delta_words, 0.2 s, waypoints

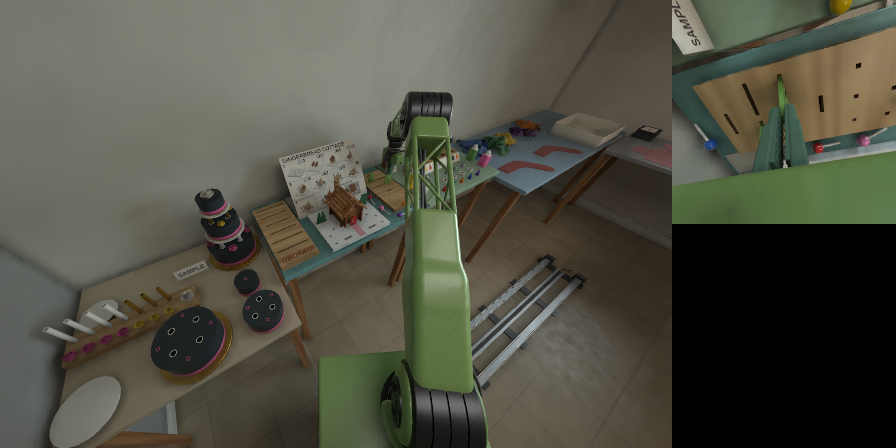R 297 701 1078, 0 100 0, 52 0 -85, 5. Base. Camera 1633, 0 71 70, 100 0 0

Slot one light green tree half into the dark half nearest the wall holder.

R left 1 up 13 near 1 close 5 B500500500
